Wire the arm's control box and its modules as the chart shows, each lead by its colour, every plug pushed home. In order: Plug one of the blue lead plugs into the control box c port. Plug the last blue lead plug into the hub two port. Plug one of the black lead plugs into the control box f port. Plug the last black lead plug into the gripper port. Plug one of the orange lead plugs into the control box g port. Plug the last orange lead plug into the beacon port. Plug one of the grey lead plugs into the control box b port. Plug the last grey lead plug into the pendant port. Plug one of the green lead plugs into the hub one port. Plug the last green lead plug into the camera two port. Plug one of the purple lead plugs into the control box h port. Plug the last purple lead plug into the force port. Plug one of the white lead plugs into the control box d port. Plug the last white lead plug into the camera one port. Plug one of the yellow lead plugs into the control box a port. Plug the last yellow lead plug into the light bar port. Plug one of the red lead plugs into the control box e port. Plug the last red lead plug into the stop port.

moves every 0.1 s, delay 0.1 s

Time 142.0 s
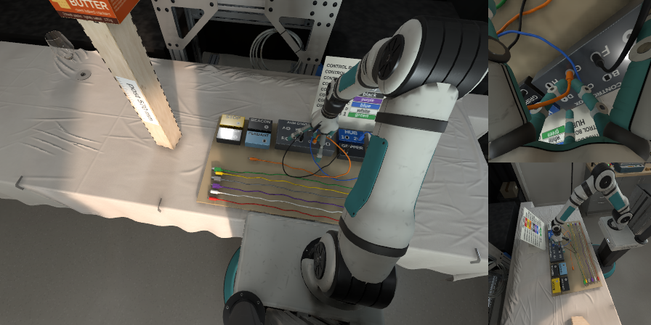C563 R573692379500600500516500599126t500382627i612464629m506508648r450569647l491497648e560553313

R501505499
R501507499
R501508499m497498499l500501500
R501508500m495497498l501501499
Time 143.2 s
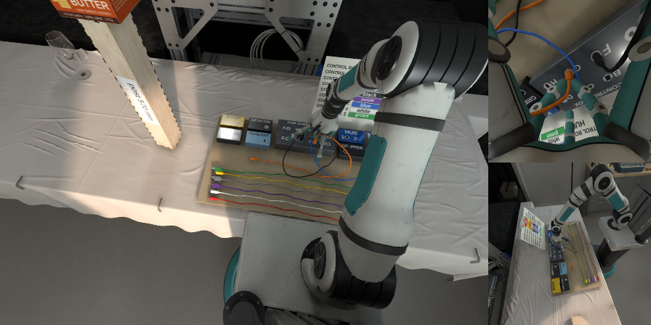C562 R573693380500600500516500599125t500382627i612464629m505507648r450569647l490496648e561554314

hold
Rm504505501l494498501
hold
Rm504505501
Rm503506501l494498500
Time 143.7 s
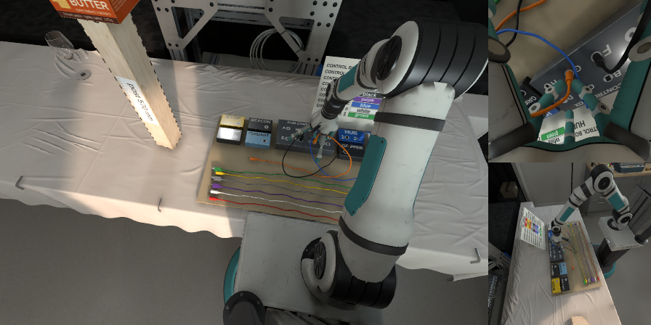C563 R573694380500600500516500599127t500382627i612464629m507508647r450569647l486495648e561554314

Rm503506501l494498500
Rm503506500
Rm503506500l498499500
Rm504505500l499500500
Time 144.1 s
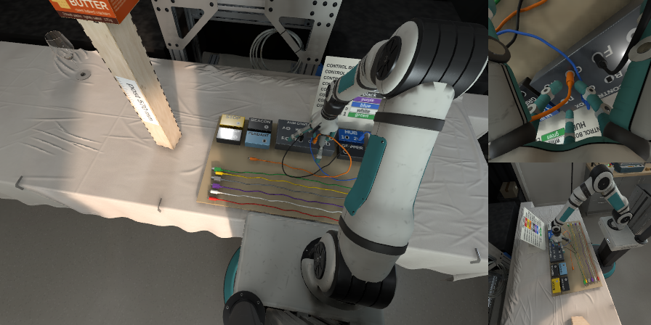C563 R573694379500600500516500599132t500382627i612464629m510515647r450569647l480493648e561554315

Rl499500499
Rm502501500
Rl499500499
hold
R501497499
R502486500m500501500
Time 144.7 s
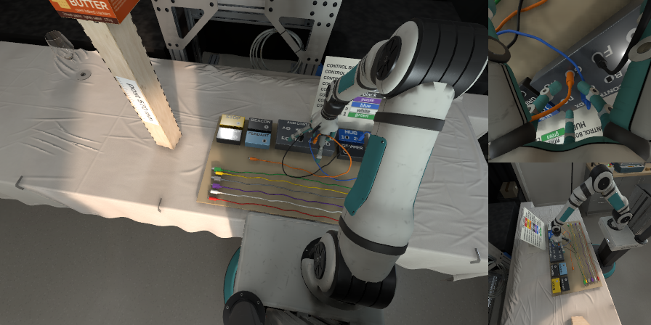C563 R573694379500600500516500599134t500382627i612464629m513517647r450569647l479493647e561554314

R502472501
R501456502500497500500
R497448501500491500500
R481459496499477500500
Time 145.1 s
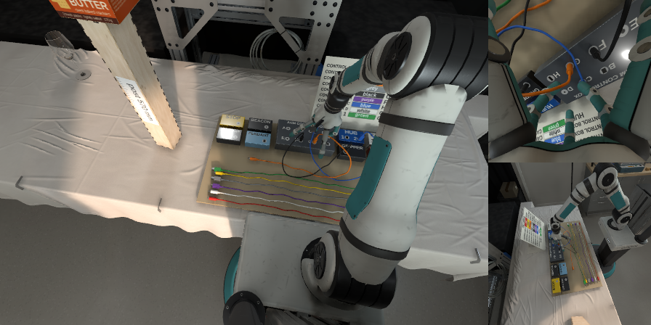C563 R574680380500600500513500599135t500382627i612464629m513518647r450569647l479493647e559546306

R465477490499464500500
R456491487499457500500
R455497486499456501500
R456499486499456501500
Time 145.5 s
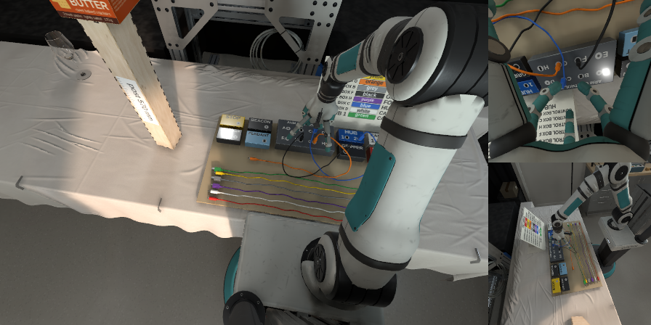C563 R559671377500600499461501592135t500382627i612464629m513518647r450569647l479493647e551542300

R456499487499456501500
R456499487499456500500
R456500487499456500500
R456502487500456500500
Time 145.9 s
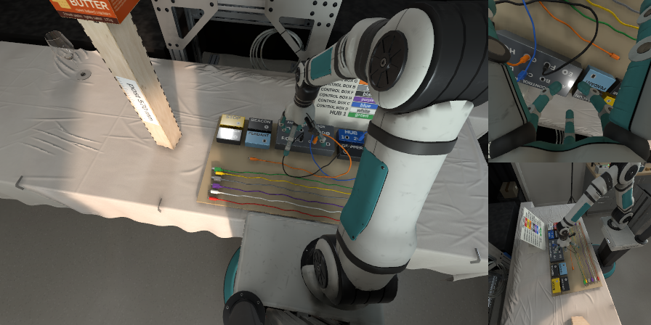C563 R542671372501600498417502556135t500382627i612464629m513518647r450569647l479493647e546540298

R456507488500456501500
R458520488499458501500
R461534489499462500500
R468543491500469500500
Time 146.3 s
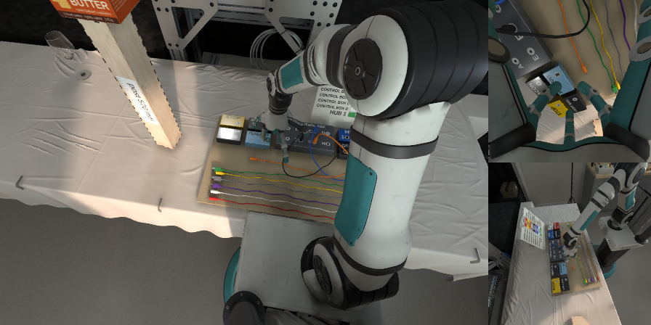C562 R523676368503600498400502495135t500382627i612464629m513518647r450569647l479493647e538541298

R476544493500476500500
R485535495500484501500
R491522497501491501500
R496509498501496501500
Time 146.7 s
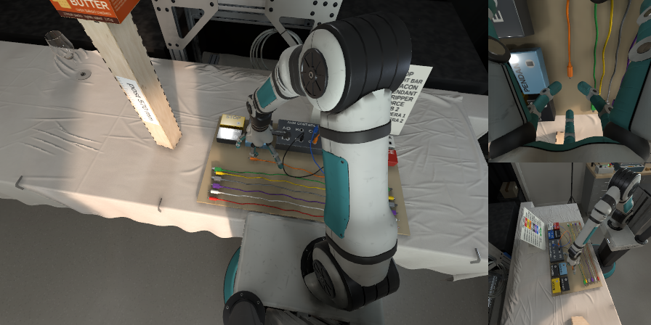C563 R512695364504600498410502457135t500382627i612464629m513518647r450569647l479493647e530550308

hold
hold
hold
hold
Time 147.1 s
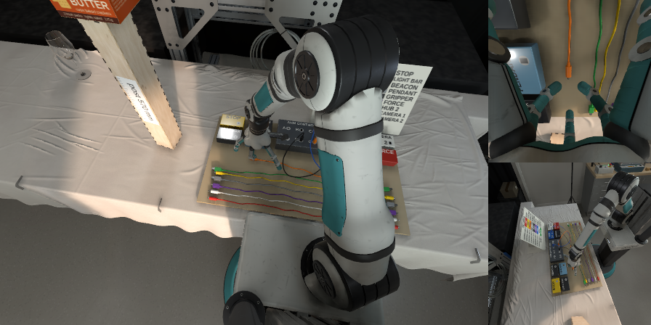C563 R511696364503600499411502455135t500382627i612464629m513518647r450569647l479493647e529550309

R498510500501505504500
R496522500502510507500
R497530500502510507500
R498531500502508505500
